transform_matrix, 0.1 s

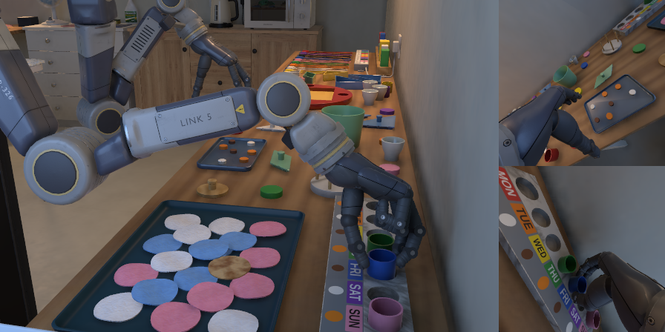R 678 -191 44, 15 -37 -92, 94 35 1, 29, tips 15 24 125, 24 67 125, 6 68 126, -10 43 56, -22 42 51. L 313 338 122, 0 0 -100, -100 0 0, 96, tips 15 12 123, 21 -106 124, 4 -106 125, -13 -107 122, -28 -104 102. Base. Camera 646 -797 384, -21 91 -35, 97 22 -1
right matrix: -0.313 0.938 0.149 0.678 0.862 0.347 -0.371 -0.191 -0.400 0.012 -0.917 0.044; gripper: 0.029; thumb: 0.015 0.024 0.125; index: 0.024 0.067 0.125; middle: 0.006 0.068 0.126; ring: -0.010 0.043 0.056; little: -0.022 0.042 0.051
left matrix: 0.001 -1.000 -0.002 0.313 -1.000 -0.001 -0.001 0.338 0.001 0.002 -1.000 0.122; gripper: 0.096; thumb: 0.015 0.012 0.123; index: 0.021 -0.106 0.124; middle: 0.004 -0.106 0.125; ring: -0.013 -0.107 0.122; little: -0.028 -0.104 0.102
base: 0.000 0.000 0.000

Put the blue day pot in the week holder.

right matrix: -0.311 0.938 0.156 0.677 0.863 0.347 -0.367 -0.191 -0.398 0.020 -0.917 0.041; gripper: 0.014; thumb: 0.015 0.038 0.121; index: 0.023 0.061 0.123; middle: 0.006 0.061 0.123
left matrix: 0.001 -1.000 -0.003 0.314 -1.000 -0.001 -0.002 0.338 0.002 0.003 -1.000 0.122
